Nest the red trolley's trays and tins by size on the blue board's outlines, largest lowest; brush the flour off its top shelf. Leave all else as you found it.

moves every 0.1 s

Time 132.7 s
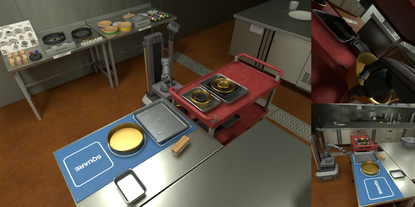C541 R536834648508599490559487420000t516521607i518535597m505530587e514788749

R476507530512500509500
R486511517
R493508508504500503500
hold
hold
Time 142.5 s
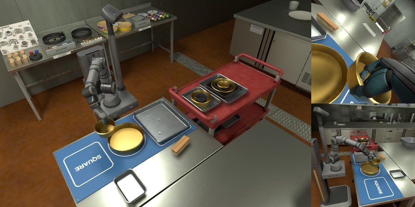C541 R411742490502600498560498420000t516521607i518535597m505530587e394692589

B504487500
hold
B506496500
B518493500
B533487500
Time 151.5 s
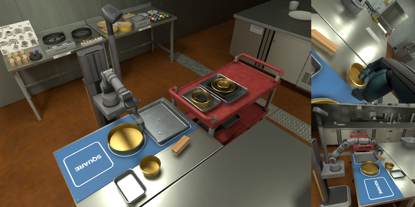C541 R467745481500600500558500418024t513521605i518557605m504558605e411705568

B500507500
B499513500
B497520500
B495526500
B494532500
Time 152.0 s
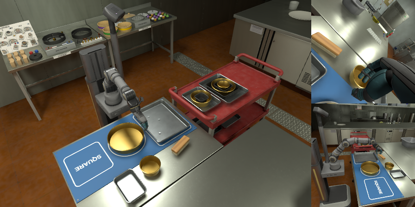C541 R471745484500600500558500418024t513521605i518557605m504558605e417705573

B493538500
B492544500
B491549500
B490554500
B489558500
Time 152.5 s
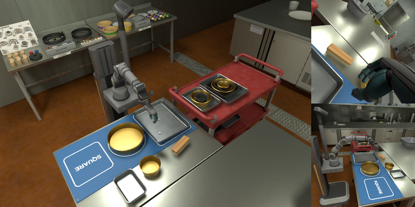C541 R486745499500600500558500418024t513521605i518557605m504558605e432705589

B488563500
B488567500
B487570499
B487573499
B486575500
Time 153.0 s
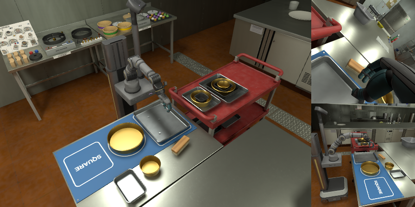C541 R508745523500600500558500418024t513521605i518557605m504558605e455705613

B486577500
B485579500
B485580500
B485580500
B485580500
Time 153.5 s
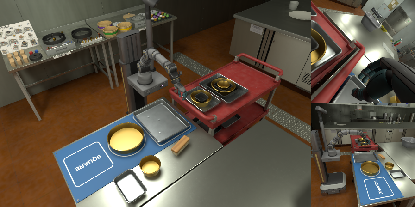C541 R538745554500600500558500418024t513521605i518557605m504558605e483705642

B485579500
B485578500
B486576499
B487575499
B487572500
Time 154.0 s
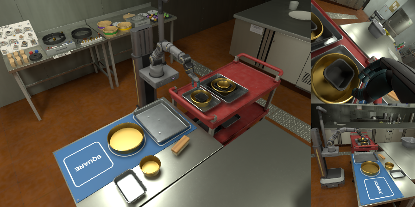C541 R565745582500600500557500418024t513521605i518557605m504558605e510705670

B487569500
B488564500
B489561500
B490556500
B490552500
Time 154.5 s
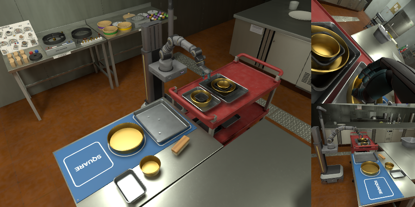C541 R588745605500600500557500418024t513521605i518557605m504558605e532705693

B491546500
B492541500
B494535500
B495529500
B496523500
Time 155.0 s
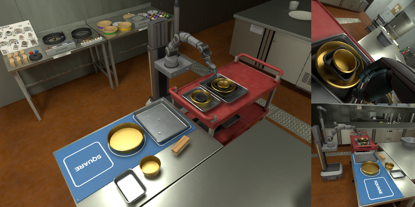C541 R601745619500600500557500418024t513521605i518557605m504558605e546705707

B496517500
B498511500
hold
hold
hold
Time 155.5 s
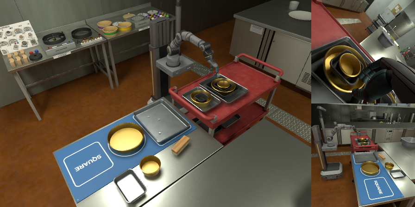C541 R605745623500600500557500418024t513521605i518557605m504558605e549705711

hold
hold
R490501506
R478503513
R461505523
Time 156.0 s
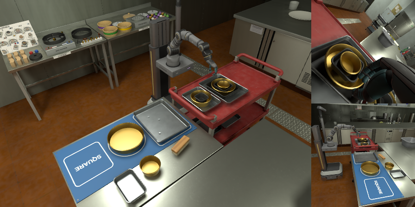C541 R602746625500600500557500418024t513521605i518557605m504558605e548704713

R447507531
R438508537500499500500
R434509540
R432510542
R432511542
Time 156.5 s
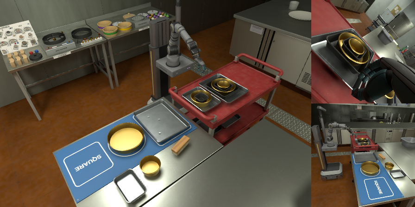C541 R580749639500600499558499419024t513521605i518557605m504558605e537693731

R432511542501499500500
R434510541
R442509535
R453507529
R469505519
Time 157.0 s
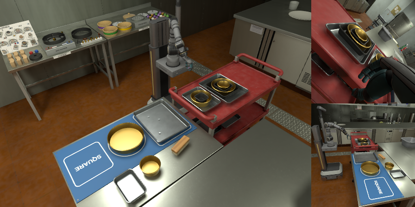C541 R558752654500600499559499419024t513521605i518557605m504558605e533691749

hold
hold
hold
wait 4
R500499498
hold
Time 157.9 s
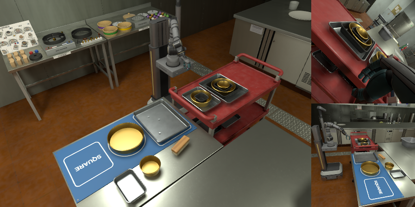C541 R555753656500600500559500419024t513521605i518557605m504558605e533691752

hold
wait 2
R500502499
R500507499e500506500
R500514499e500514500
R500523500e500523500
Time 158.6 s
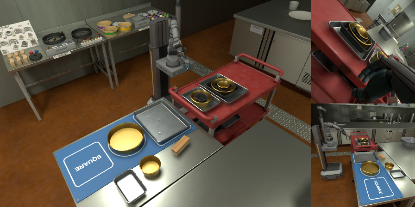C541 R555754656500600500559500419024t513521605i518557605m504558605e533692751

R500531500e500528500
R500535500e500530499
R500534499e500530499
R500532499e500530499
R500530499e500530500
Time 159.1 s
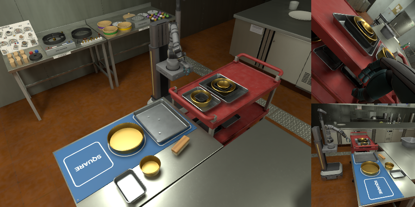C541 R555766656500600500559500419024t513521605i518557605m504558605e533702751

R500530499e500530500
R500529499e500530500
R500530499e500530500
R500530500e500530500
R500530500e500530500
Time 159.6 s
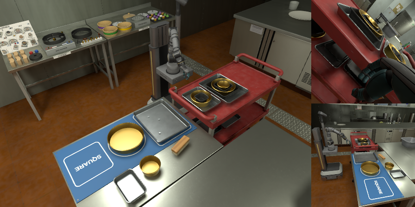C541 R555777655500600500559500419024t513521605i518557605m504558605e533713751

R500529500e500530501
R500526499e500530501
R500521499e500529501
R500514499
hold
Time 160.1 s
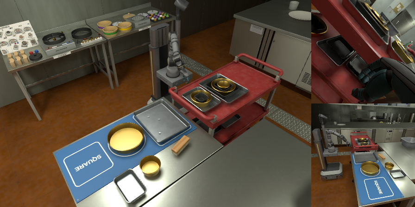C541 R555787656500600500559500419024t513521605i518557605m504558605e533724751

hold
hold
hold
R495510496499500499500
R489521491498500498500
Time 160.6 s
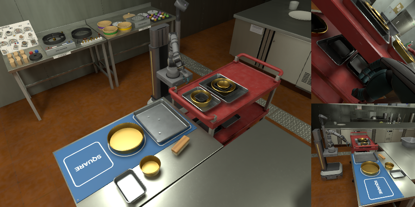C541 R555787655500600500559500419024t513521605i518557605m504558605e533725751

R480538485496500497500
R474550479494500496500
R472559474493500495500
R473563470492501495500
R481563464491501494500
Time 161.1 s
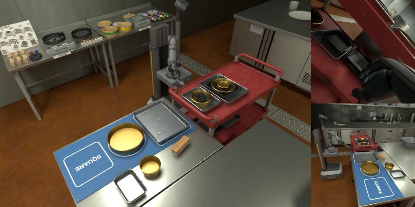C541 R546807647507599492559490420024t513521605i518557605m504558605e532726740

R491561460490501494500
R504555455490501493500
R516549452489501493500
R526542450489500493500
R533536450489500493500
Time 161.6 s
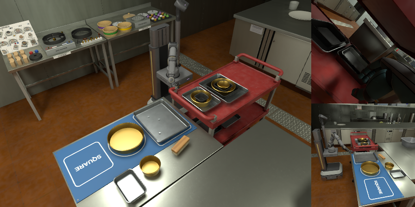C541 R548825632514597481557477421024t513521605i518557605m504558605e531733717

R537533450489500492500
R540531451490500492500
R540529450490500492500
R541526451491500493500e509544460
R541520451492500494500e510543466
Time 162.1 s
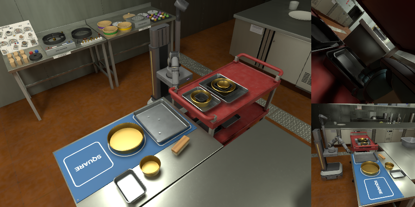C541 R562838611523592469554461425024t513521605i518557605m504558605e533747699

R539514452e510540472
R536507456496500497500
R532502463
R523499474498500499500
hold
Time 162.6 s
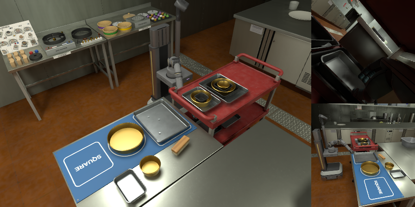C541 R573841596525590465553457427024t513521605i518557605m504558605e536760691

hold
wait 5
R500499500
hold
hold
R503506497501500501500
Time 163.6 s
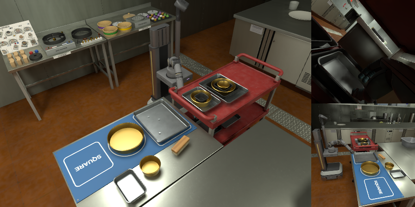C541 R574840595525590465553456427024t513521605i518557605m504558605e537761690

R506512494502500502500
R508519492504500503500
R507523492504500503500
R505523494505500503500
R504522495504500504500
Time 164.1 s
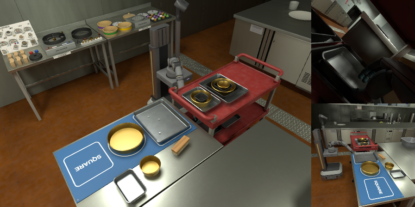C541 R576847593523592469554462425024t513521605i518557605m504558605e538767688

R503521496505500504500
R503520496505501504500
R503518496505501504500
R503517496504500504500
R502513497503500503500
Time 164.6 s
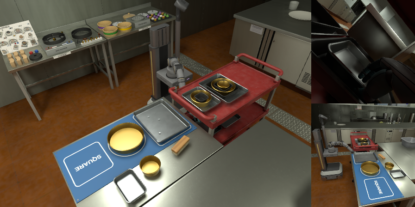C541 R577854591518595475555469423023t513522604i518557605m504558605e541773686

R501508498
Rt500498500
hold
hold
hold
Rt501500500i500492500m500490500
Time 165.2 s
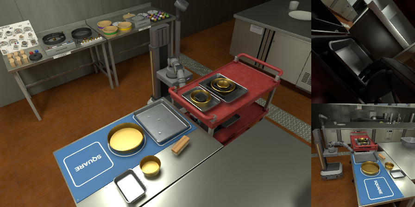C541 R577856591516596476556471422024t512521604i518557605m504558605e543775686

Rt501502500i500483494m500484492
Rt502516499m500484492
Ri499484493m501485491
Ri499488492m501488490
Ri499487491m501488489
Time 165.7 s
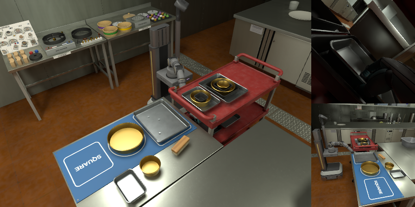C541 R577856591517596476556471422000t513528605i517540600m503540597e542776686

Rt501509498i499486490m501489490
Rt501512497i499488491m500491493
Rt501514497m500493495
Rt502516496i499491493
Rm500495496
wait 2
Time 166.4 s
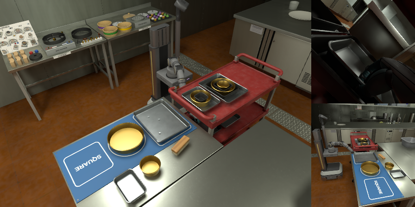C541 R577856591517596476556471422000t514525606i517536597m504536594e542775686

R500492500497500498500
R500483501495500495500
R504470504491500492500
R509461509488500490500
R513462513488500491500
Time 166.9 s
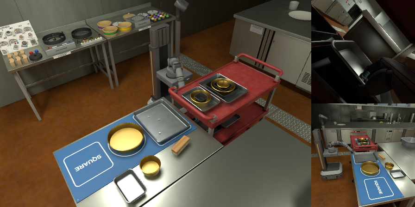C541 R579848592524592468553460425000t514524606i517536597m504536594e539770687

R515468514490500493500
R512479510
hold
R503495502498500499500
hold
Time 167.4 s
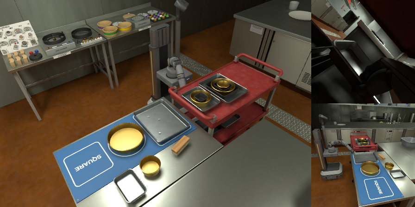C541 R583841595527588462551453428000t514524606i517536597m504536594e539764689

R500499501
hold
hold
B499500500
B492500500
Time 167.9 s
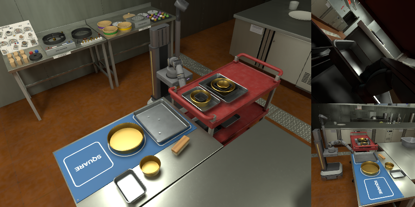C541 R583841595528588461551452429000t515524606i517536597m504536594e539763689

B480500500
B464500500
B451499500
B441499501
B436499501
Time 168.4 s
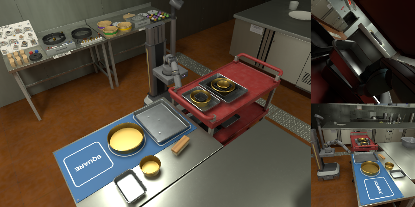C541 R570841612528588461551452429000t515524606i517536597m504536594e529763704

B434500501
B438499500
B446499500
B458499500
B472500500
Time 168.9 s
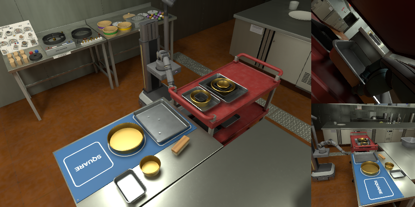C541 R554841634528588461551452429000t515524606i517536597m504536594e512763727

B487500500
hold
hold
hold
hold
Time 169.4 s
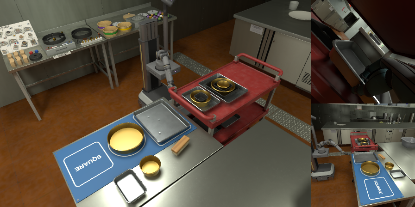C541 R554841635528588461551452429000t515524606i517536597m504536594e510763730

R493497508501500501500
R486494518503500502500
R475490531506500505500
R467488542509500506500
R461486550510500508500
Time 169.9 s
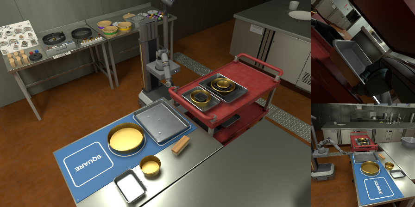C541 R547839644524591466553459426000t515524606i517536597m504536594e508756733

R457485554511499508500
R456483556511499509500e481456538
R457479554511499508500
R464467546510500507500
R472453535508500506500
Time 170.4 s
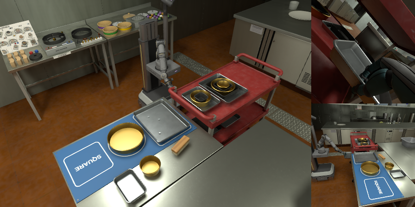C541 R532831664515597479557474422000t515524606i517536597m504536594e503740747

R483439522
R491431511
R496427504
R499425501
R499424500
